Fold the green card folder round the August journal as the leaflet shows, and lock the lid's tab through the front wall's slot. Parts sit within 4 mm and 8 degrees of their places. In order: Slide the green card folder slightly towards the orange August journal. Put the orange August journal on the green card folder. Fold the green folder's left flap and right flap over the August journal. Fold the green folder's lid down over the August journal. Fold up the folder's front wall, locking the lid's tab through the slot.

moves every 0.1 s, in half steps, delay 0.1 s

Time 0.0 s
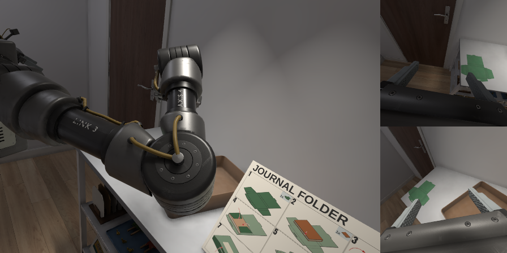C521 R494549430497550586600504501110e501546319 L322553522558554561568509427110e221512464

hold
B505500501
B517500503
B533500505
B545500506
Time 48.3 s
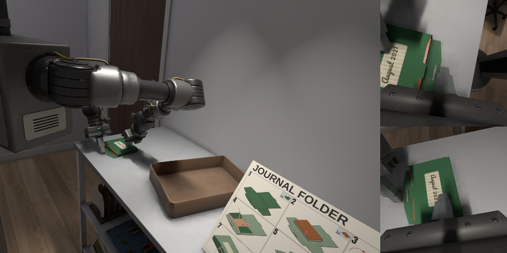C521 R434635508458581541568498573000e504544446 L410639489536587465431499428000e334548532

L507490510
L509488511
L509488511
L506490506
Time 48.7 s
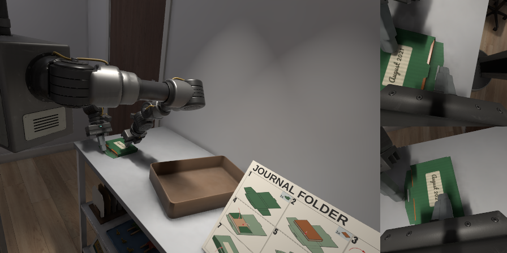C521 R434635507458581540568499573000e504545446 L411637491536587466431500427000e334547533

L506490506
L507490507
L507490510
L509490511
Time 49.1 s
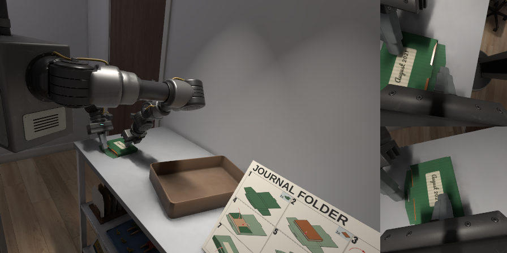C521 R434635507458581540568499573000e504545446 L412635492537586466431500427000e335545533

L507492510
L507496507
L507498507
L507500507
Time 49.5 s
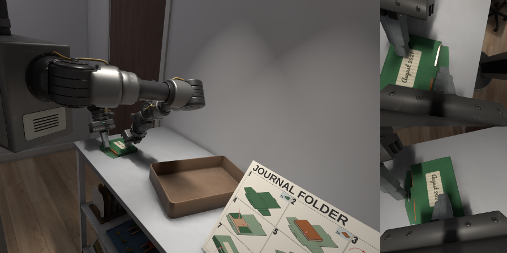C521 R434635507458581540568499573000e504545446 L414634494537587466431500427000e336544533

L506502508
L504502507
hold
L501500501
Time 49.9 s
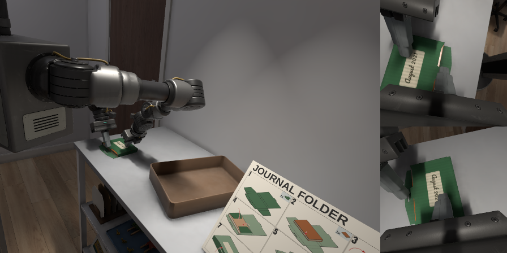C521 R434635507458581540568499573000e504545446 L415634495537587466431500427000e336544532

L501500501
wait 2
R497510497497500500500 L497498486
R499506501497502500522 L491496469
R504504507 L489500451
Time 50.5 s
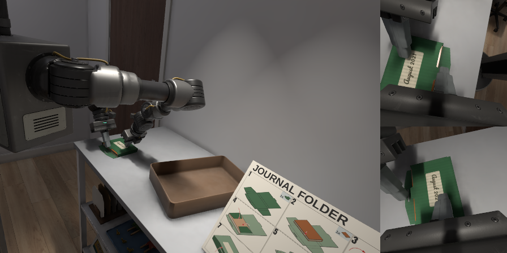C521 R434635507458581540568499573000e504545446 L415633493537587466431500427000e336544532

R510504513497500500540 L491510446
R513506515499500499540 L495522462
R509506511500500500540 L498528484
R507506507499500501528e497498503 L500526497
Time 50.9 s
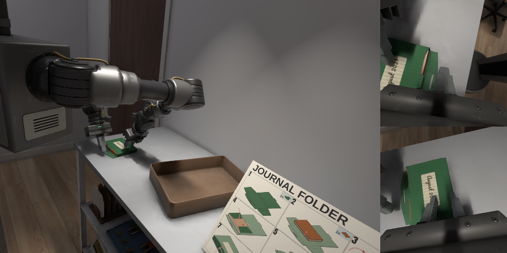C521 R436635510459582540569499573036e504544446 L413636484537587466432500427000e338546532

R506506506496500501500e495494509 L499520499
R504508504490498507500 L500514500
R503510503485500513500 L499512501
R503508503487500510500
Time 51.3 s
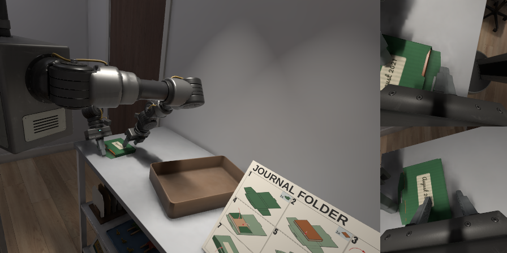C521 R436635511454582535568506573057e503544447 L413639484537586466431500427000e338550531

hold
hold
hold
R497504497500502500493
R493506493499504501486 L500508503
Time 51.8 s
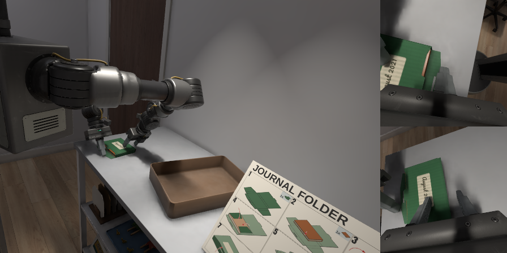C521 R436636511452581532568512573057e503544448 L413640484537586466431500427000e338550531

R490506490497504503500
R493506493497502503495
R488506489
R488508489496500501500
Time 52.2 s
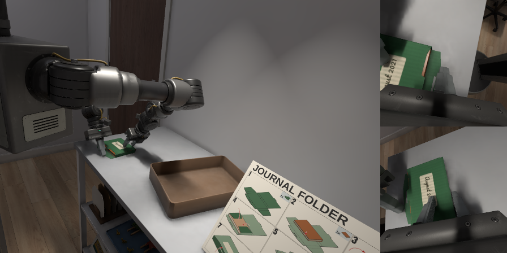C521 R435635509451581532569514571039e503545447 L413640484537586466431500427000e338550531

R490508490
L500506503
L500500503
L497494500
